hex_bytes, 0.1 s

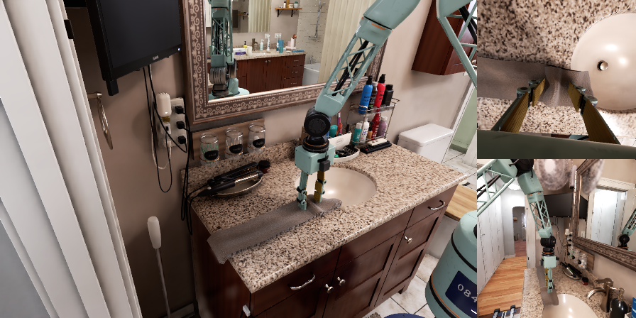R 293 677 892, 7 100 4, 85 -9 52, 68. Base. Camera 716, 1 49 87, 100 -2 0

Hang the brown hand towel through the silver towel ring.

8008008008008008009A0800800800
